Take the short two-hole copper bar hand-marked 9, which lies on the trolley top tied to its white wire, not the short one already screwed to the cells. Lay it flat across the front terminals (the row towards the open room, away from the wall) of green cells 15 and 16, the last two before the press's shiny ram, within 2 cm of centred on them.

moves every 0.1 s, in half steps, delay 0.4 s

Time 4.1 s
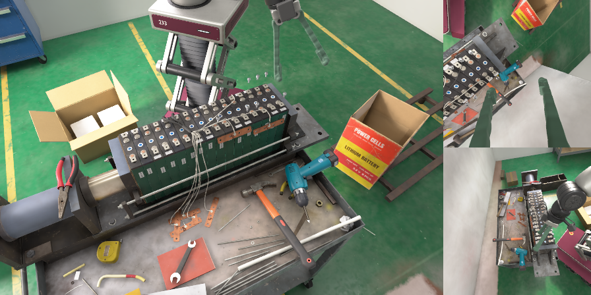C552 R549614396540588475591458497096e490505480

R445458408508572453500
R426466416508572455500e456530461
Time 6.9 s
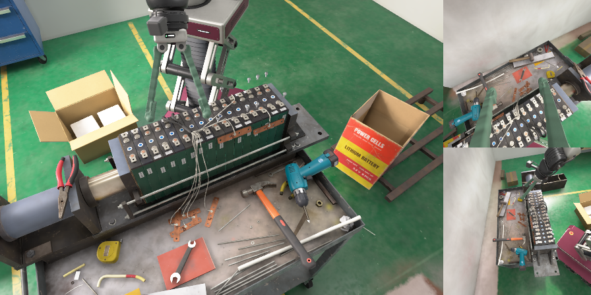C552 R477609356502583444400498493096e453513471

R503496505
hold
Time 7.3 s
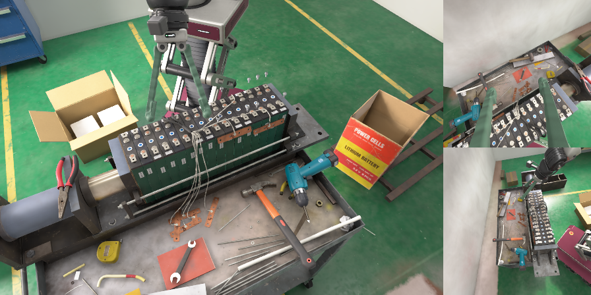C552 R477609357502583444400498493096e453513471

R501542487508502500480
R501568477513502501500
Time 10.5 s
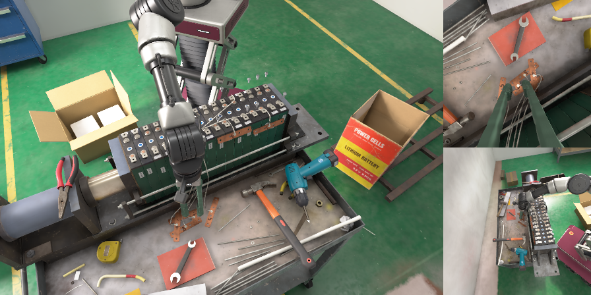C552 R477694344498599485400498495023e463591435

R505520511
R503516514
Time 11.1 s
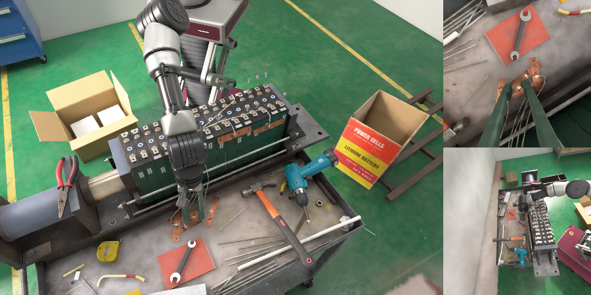C552 R477700344498599485400498495023e466597435

hold
hold
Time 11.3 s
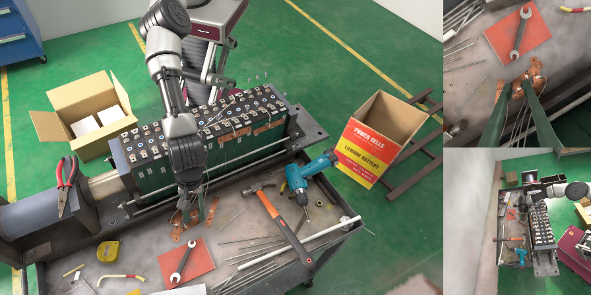C552 R477703344498599485400498495023e467600435

hold
hold
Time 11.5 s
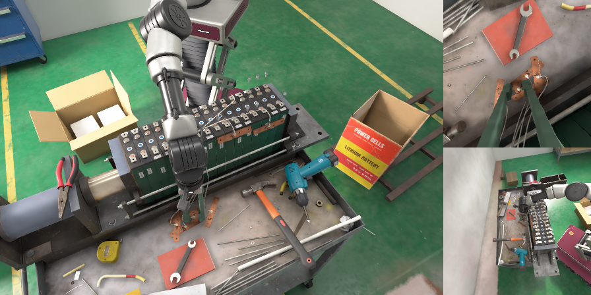C552 R477704344498599485400498495023e468602436

R502492520
hold
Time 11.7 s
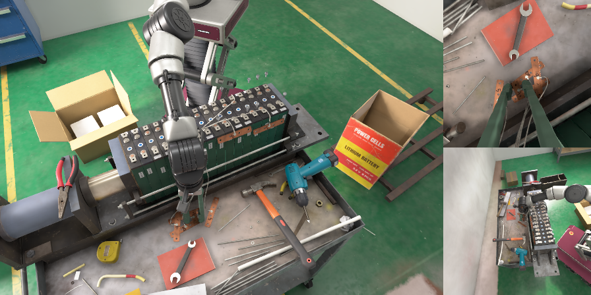C552 R477704344499599486400498495023e468603436

R500494520
R500498520498500500500
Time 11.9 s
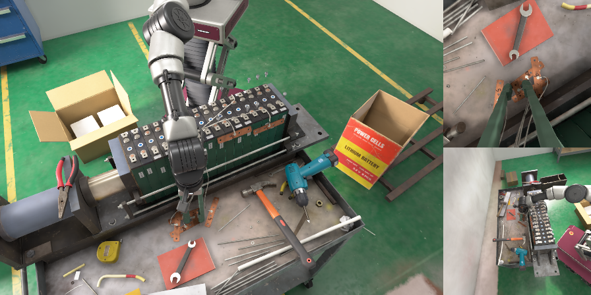C552 R477704344499599485400498495023e468603436

hold
hold
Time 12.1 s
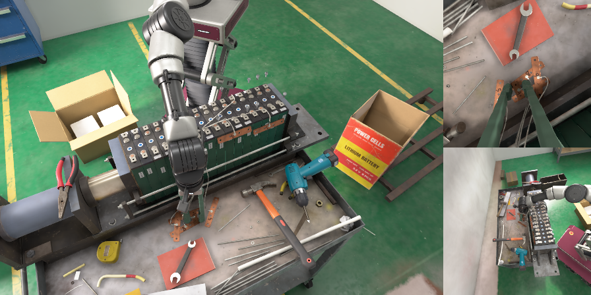C552 R477704344498599485400498495023e468602436

hold
hold
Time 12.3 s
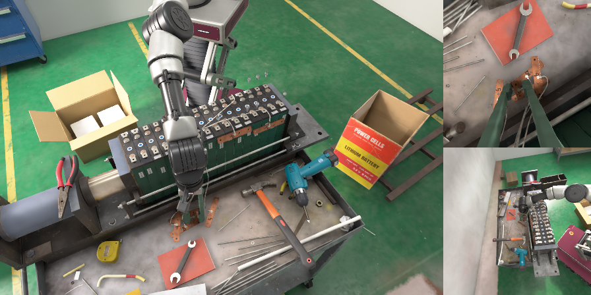C552 R477704344498599485400498495023e468602436

hold
hold
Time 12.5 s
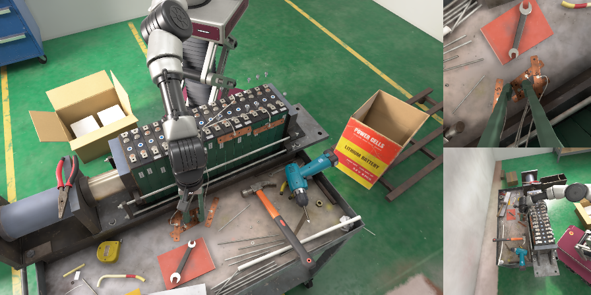C552 R477704345498599485400498495023e467602436

hold
R502496516498500500477
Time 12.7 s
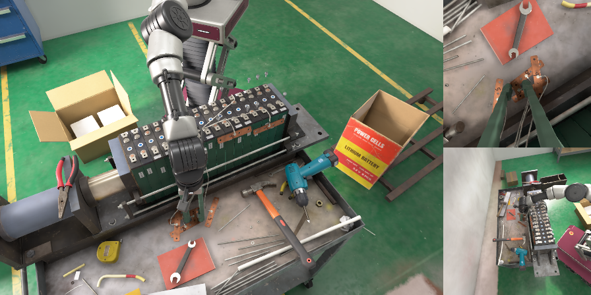C552 R477704345498599486400498495023e467602436

hold
hold
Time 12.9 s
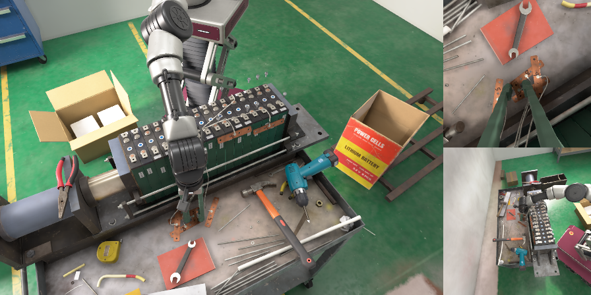C552 R477705345498599486400498495023e467602436

hold
R506498517
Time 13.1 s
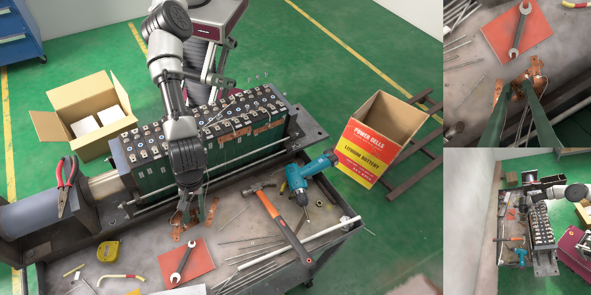C552 R477704345498599486400497495023e467602436

hold
hold
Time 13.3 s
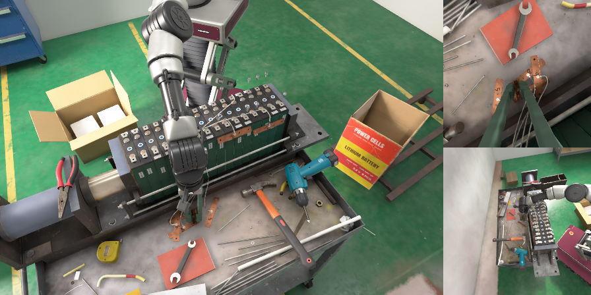C552 R476704345498599485400497495003e467602436

hold
hold
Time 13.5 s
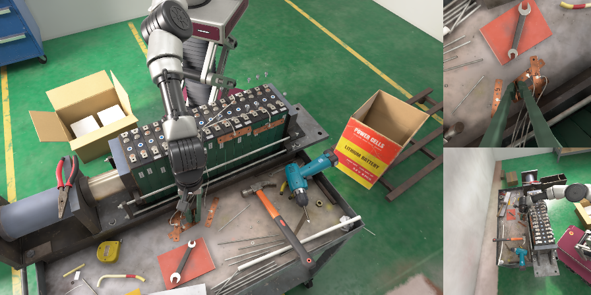C552 R476704345498599485400497495003e467602436

hold
hold
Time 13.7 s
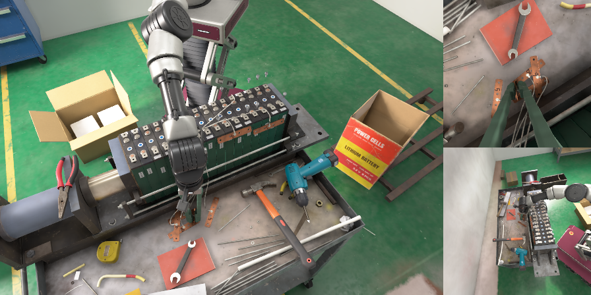C552 R476704345498599485400497495003e467602436

hold
R507476511498500498500
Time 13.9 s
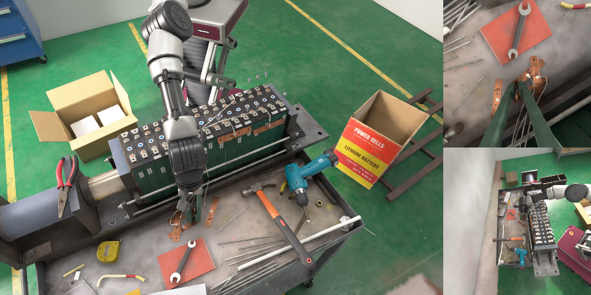C552 R476704345498599485400497495003e467602436

R508452507496500499500
R504424507494500499500
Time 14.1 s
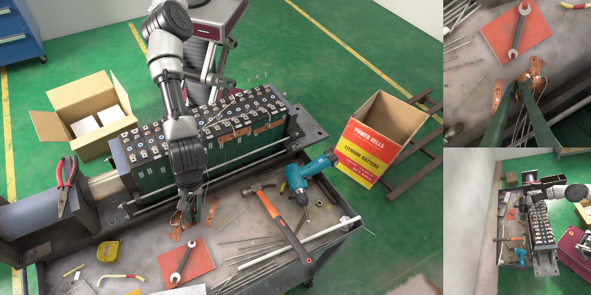C552 R476704345498599485400497495003e467602436

R500408510
R501402506496498499500
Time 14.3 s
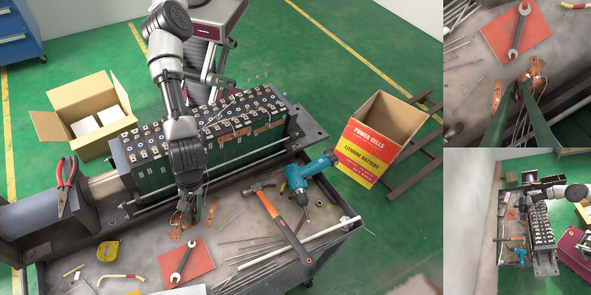C552 R476704345498599485400497495003e467602436

R505406503496496501500e506464501
R503400503495490503500
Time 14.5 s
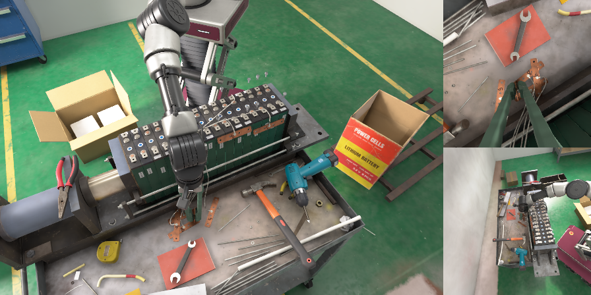C552 R477699344498599484400497496003e466597435

R505398505493480504500
R500404508489472507500
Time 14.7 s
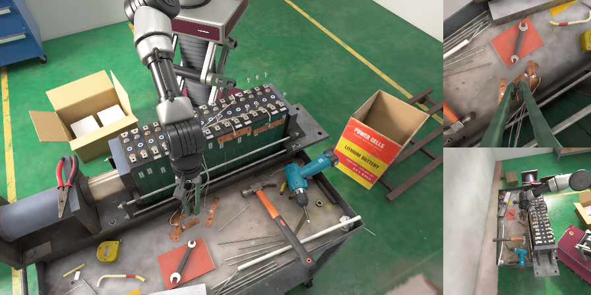C552 R477689344498598482400498495003e461587435

R500410510488468509500
R502414510488468509500
